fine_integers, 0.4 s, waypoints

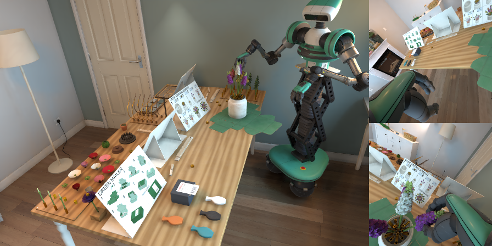R 490 -284 389, 19 18 -97, 78 -62 4, 23, tips 15 29 124, 24 68 125, 6 66 125, -10 42 56, -22 42 51. L 419 319 325, 0 0 -100, -100 0 0, 28, tips 15 -25 124, 24 -68 126, 6 -69 125, -10 -40 66, -21 -39 60. Base. Camera 1609 1595 1152, -26 -83 -50, -93 35 -9
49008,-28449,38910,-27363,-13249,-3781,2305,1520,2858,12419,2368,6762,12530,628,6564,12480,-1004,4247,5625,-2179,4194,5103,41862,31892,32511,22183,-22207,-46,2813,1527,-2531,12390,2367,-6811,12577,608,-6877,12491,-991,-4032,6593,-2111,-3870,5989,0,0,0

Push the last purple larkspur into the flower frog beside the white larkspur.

49198,-28329,38417,-27368,-13252,-3791,829,1725,4812,11815,2211,5736,12239,606,5731,12147,-1011,4207,5633,-2120,4122,5110,41859,31868,32521,22159,-22232,-55,2816,1542,-2538,12392,2369,-6805,12579,606,-6883,12488,-996,-4121,6596,-2083,-3865,5996,5,6,-4
